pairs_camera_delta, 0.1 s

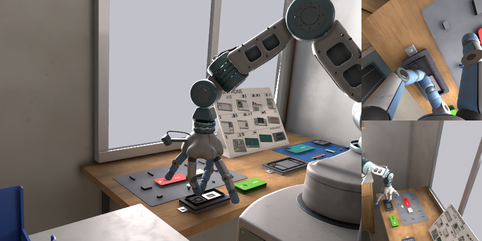R 51 184 860, -6 98 20, 59 -13 80, 0, tips 0 -7 158, 107 0 151, 0 9 158, -107 0 151. Camera 1162, 5 -98 -21

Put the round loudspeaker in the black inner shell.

position x=+0 y=+3 z=+0 rotation rx=-0.1 ry=+0.0 rz=+0.0 thumb thumb_x=+0 thumb_y=+5 thumb_z=-2 index index_x=+0 index_y=+0 index_z=-1 middle middle_x=+0 middle_y=-7 middle_z=-4 ring ring_x=-1 ring_y=+0 ring_z=+0
